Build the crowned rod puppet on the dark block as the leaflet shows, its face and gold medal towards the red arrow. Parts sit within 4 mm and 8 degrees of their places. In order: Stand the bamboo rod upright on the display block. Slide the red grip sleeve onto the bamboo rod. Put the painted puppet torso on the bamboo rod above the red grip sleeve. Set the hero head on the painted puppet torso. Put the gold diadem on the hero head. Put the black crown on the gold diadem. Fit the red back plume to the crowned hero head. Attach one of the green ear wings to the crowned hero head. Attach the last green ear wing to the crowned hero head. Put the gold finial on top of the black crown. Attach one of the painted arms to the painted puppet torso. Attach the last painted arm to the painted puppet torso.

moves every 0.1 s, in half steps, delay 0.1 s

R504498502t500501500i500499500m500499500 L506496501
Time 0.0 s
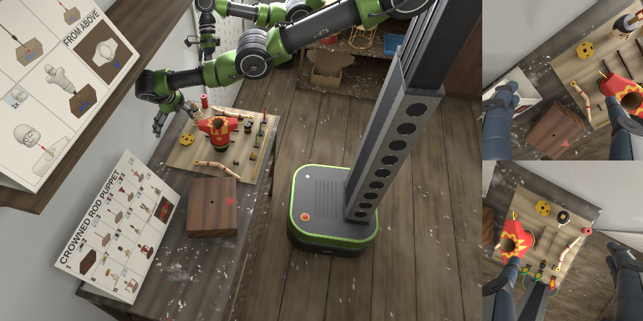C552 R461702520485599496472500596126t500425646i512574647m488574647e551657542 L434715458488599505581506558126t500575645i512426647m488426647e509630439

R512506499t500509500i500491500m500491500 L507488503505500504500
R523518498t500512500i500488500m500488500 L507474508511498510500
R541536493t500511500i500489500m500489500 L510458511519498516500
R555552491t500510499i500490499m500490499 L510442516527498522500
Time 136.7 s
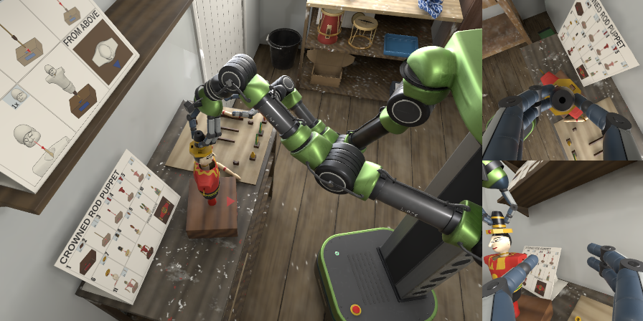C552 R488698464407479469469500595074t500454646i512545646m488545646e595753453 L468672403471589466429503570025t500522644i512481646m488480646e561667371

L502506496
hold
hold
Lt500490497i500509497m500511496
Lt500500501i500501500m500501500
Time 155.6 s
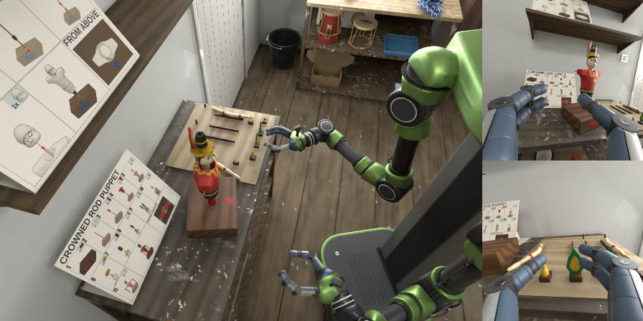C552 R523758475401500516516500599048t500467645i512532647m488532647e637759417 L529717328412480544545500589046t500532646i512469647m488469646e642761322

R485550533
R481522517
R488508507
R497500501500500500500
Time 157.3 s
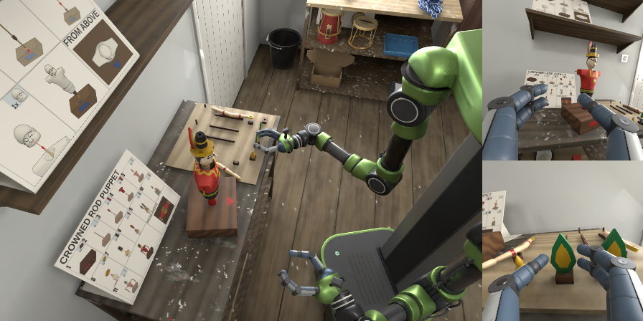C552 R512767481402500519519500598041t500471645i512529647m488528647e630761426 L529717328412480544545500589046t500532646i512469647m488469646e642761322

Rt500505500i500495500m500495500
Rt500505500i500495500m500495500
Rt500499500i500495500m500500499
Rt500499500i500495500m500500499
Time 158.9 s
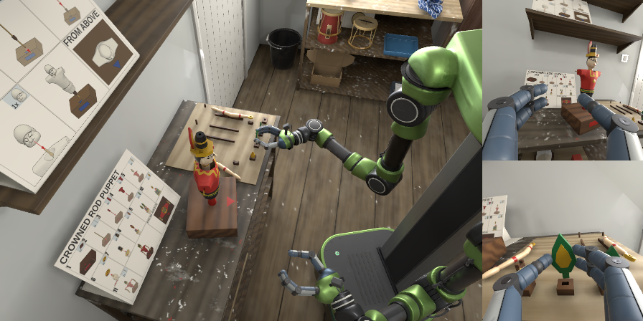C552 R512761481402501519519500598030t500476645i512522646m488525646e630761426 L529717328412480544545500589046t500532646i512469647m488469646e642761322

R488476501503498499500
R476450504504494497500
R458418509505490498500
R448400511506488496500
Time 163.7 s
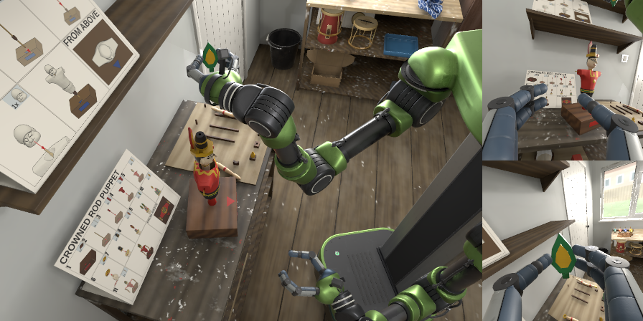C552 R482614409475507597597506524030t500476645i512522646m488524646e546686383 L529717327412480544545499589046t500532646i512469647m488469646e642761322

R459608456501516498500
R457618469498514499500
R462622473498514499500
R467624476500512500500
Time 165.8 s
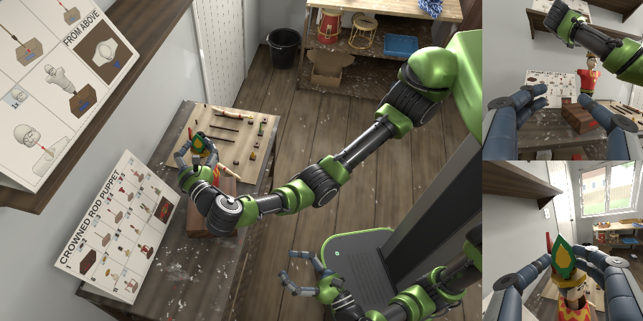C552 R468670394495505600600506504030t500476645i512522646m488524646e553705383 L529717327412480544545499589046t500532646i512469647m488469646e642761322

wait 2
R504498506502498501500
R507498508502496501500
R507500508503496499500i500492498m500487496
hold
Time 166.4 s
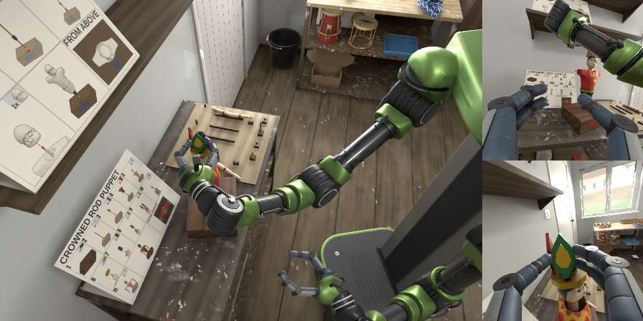C552 R468669395494504600600506506030t500476645i512522646m488524646e554706383 L529717327412480544545499589046t500532646i512469647m488469646e642761322

hold
hold
hold
R501502503499498502500
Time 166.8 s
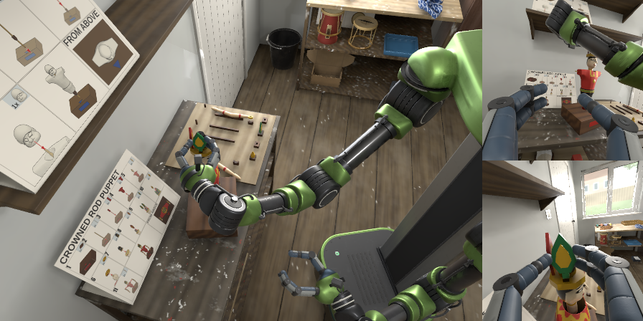C552 R468670395493503600600505507030t500476645i512522646m488524646e554708384 L529717327412480544545499589046t500532646i512469647m488469646e642761322

R500506504
R500508504
R501508503
R502510501
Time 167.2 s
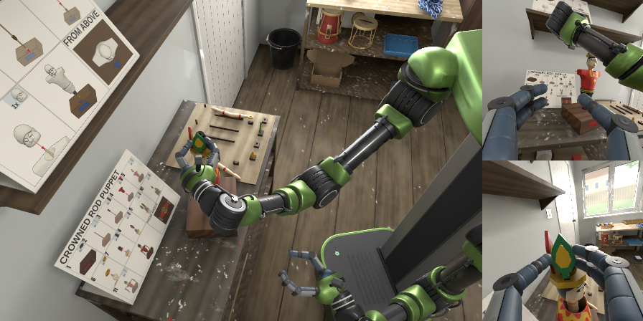C552 R468671396492504600600506508030t500476645i512522646m488524646e554708384 L529717327412480544545499589046t500532646i512469647m488469646e642761322

R504510502
R504510502
R503508504
R501508503
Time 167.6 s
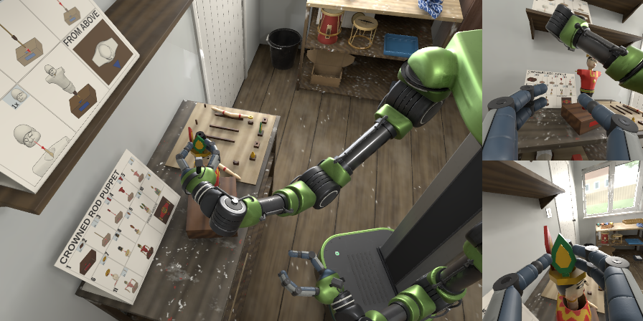C552 R468673395492504600600506508030t500476645i512522646m488524646e555709384 L529717327412480544545499589046t500532646i512469647m488469646e642761322

R501508503
hold
hold
R504500502
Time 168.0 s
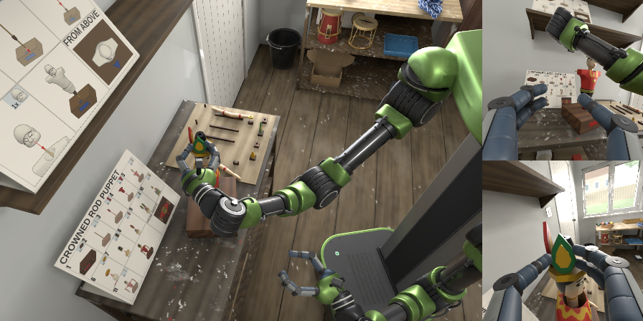C552 R468674395492504600600506508030t500476645i512522646m488524646e555710384 L529717327412480544545499589046t500532646i512469647m488469646e642761322

hold
hold
hold
Rt500506499i500495499m500493498
Rt500501500i500499500m500499500
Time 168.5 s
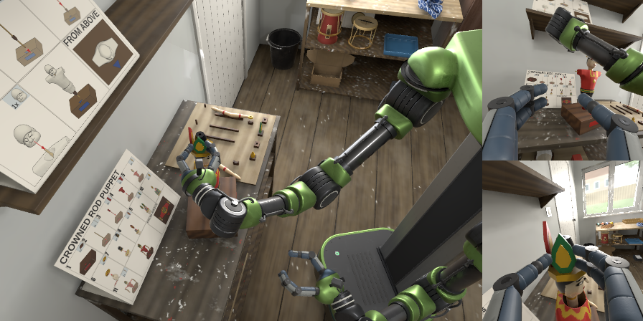C552 R468674395492504600600506508030t500476645i512522646m488524646e555710384 L529717327412480544545499589046t500532646i512469647m488469646e642761322

Rt500499500i500501500m500501500
Rt500498500i500503500m500503500
Rt500497500i500504500m500504500
Rt500497500i500504500
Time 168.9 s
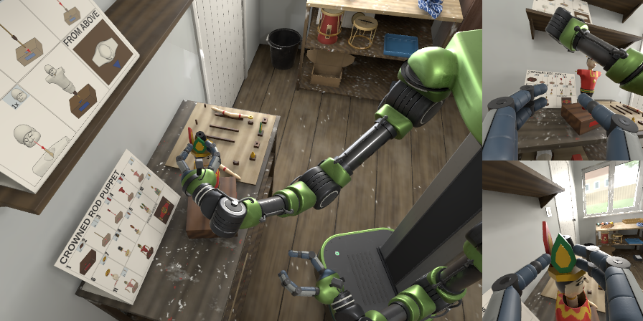C552 R468674395492504600600506507035t500474646i512524646m488527646e555710384 L529717327412480544545499589046t500532646i512469647m488469646e642761322

Rt500497500i500504500
hold
Ri500502500
Rt500499500
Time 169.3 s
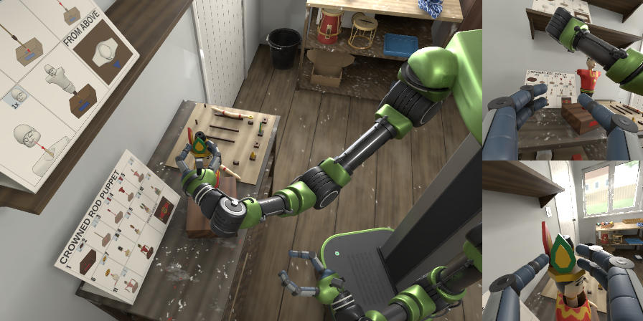C552 R468674395492504600600506507041t500471646i512528647m488529646e555710384 L529717327412480544545499589046t500532646i512469647m488469646e642761322

R503500493t500497500i500503500m500503500
R508502473498496499500t500497500i500503500
R520510463495490496500
R538528476490478493500
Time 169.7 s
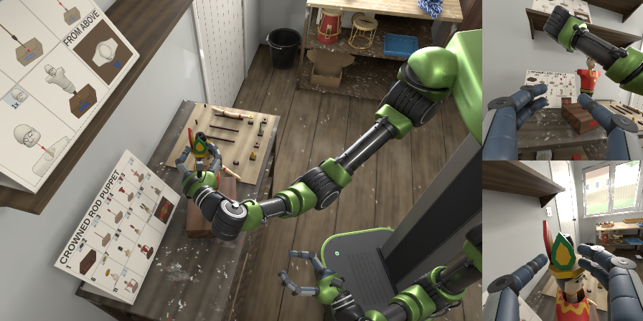C552 R469675393491504600599506509046t500468646i512531647m488531646e556710384 L529717327412480544545499589046t500532646i512469647m488469646e642761322

R553544496485470489500t500499500
R561552511482464487500
R564554515482462487500
R562556514482462487500
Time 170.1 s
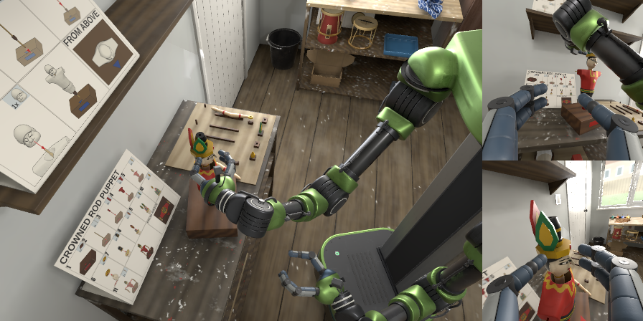C552 R477683391473514595596500527047t500467646i512531647m488532646e564722385 L529717327412480544545499589046t500532646i512469647m488469646e642761322

R561558516482462487500
R561558520482462487500
R561562529484462488500
R563568541485460489500
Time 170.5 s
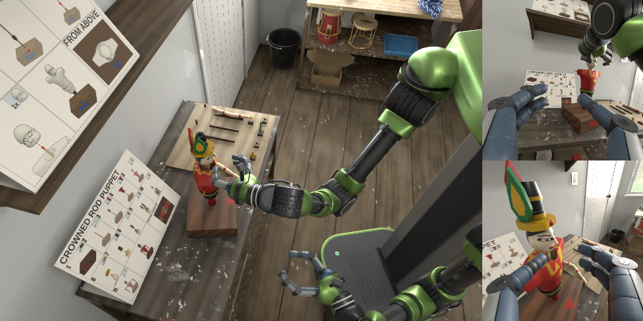C552 R486692393455526586588497547047t500467646i512532647m488532646e576737392 L529717327412480544545499589046t500532646i512469647m488469646e642761322

R559574557488462488500
R553580576494464490500
R544580589498468495500
R536578601504474500500
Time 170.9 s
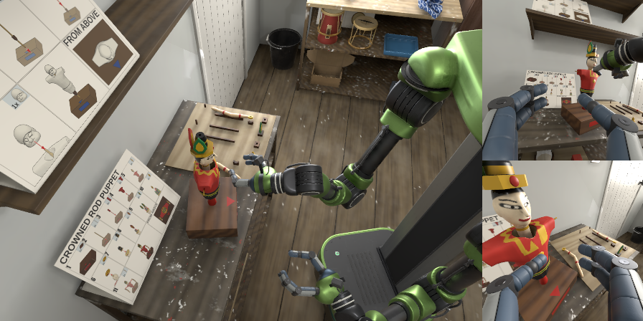C552 R497708404436535568572496569047t500467646i512532647m488532646e590751406 L529717327412480544545499589046t500532646i512469647m488469646e642761322

R528574609507478503500
R525574611509482504500
R523574610509482504500
R523574610509482504500
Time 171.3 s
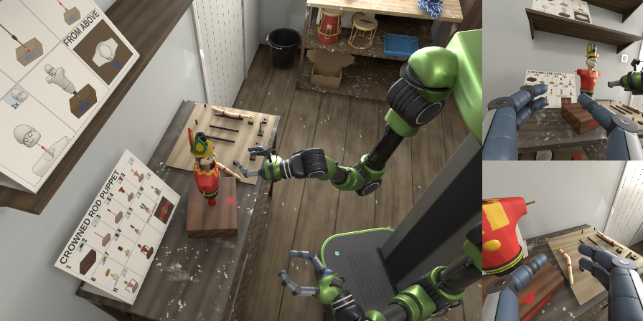C552 R501721423427532560561493579047t500467646i512532647m488532646e610759425 L529717328412480544545500589046t500532646i512469647m488469646e642761322

R523574610509480504500
R523574610509480504500
R524574609509480504500
R525572610509482504500
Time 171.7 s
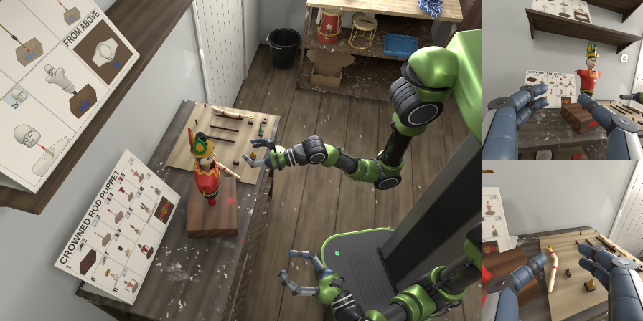C552 R504735442419527552551490585047t500467646i512532647m488532646e632761431 L529717328412480544545500589046t500532646i512469647m488469646e642761322

R530570609507482508500
R535570608506482510500
R544568607505484513500
R552562605501486516500
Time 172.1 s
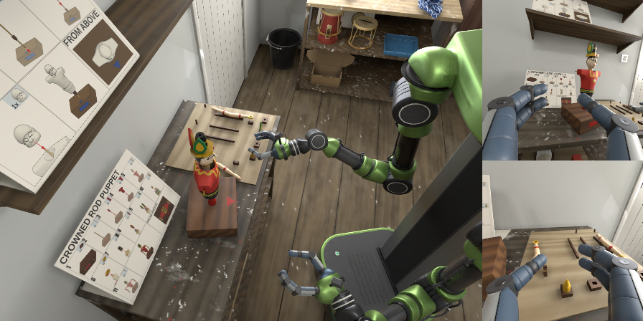C552 R510748462412522543541488590047t500467646i512532647m488532646e642759425 L529717328412480544545500589046t500532646i512469647m488469646e642761322

R562558603498486519500
R568556599497486521500
R571554598496488522500
R567552596496490522500
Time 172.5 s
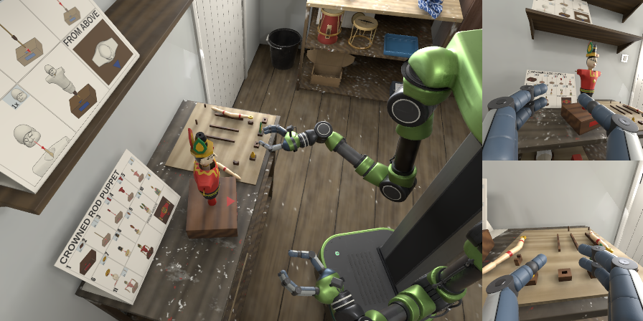C552 R520759480407512534534493594047t500467646i512532647m488532646e640759417 L529717328412480544545500589046t500532646i512469647m488469646e642761322

R550544586495490520500
R518530569498494514500
R494516546498496508500
R487506523
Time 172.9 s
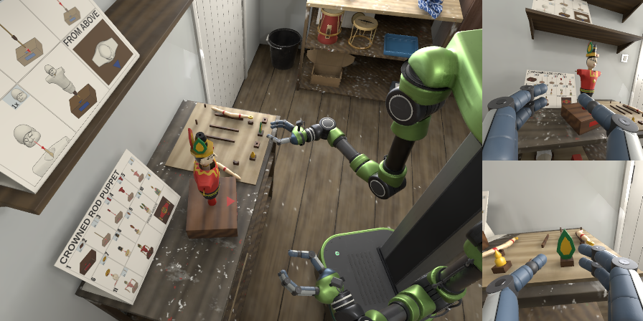C552 R527766494404502529529499596047t500467646i512532647m488532646e631760420 L529717328412480544545500589046t500532646i512469647m488469646e642761322

hold
hold
hold
hold
hold
